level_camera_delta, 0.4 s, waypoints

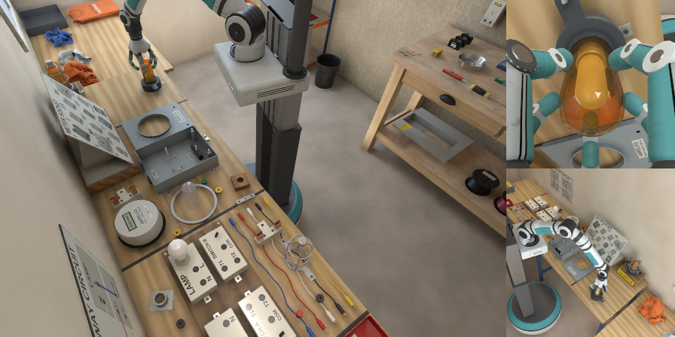R -557 877 1380, 0 100 0, 73 0 -68, 64, tips 0 -40 147, 38 -12 146, 24 33 147, -23 32 147, -38 -12 147. Base. Camera 1889, 0 78 62, 100 0 0

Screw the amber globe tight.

R500500498500500500499t500500500i500500500m500500500r500500500l501501500 B500500500
